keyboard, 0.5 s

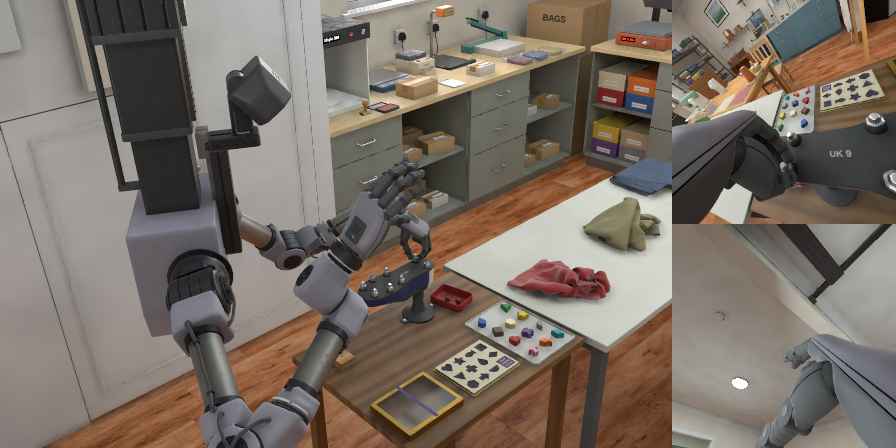R 88 512 1088, 84 -9 53, 3 -97 -23, 96, tips 15 -12 123, 26 105 124, 5 106 125, -16 106 122, -40 102 103. L 167 1042 1773, -1 100 1, -95 -1 31, 9, tips 15 -34 124, 22 -59 125, 5 -57 125, -12 -43 56, -28 -40 51. Base. Camera 1232, -3 46 89, 100 7 0

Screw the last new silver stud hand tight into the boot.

L> a1 w1 e48 x9
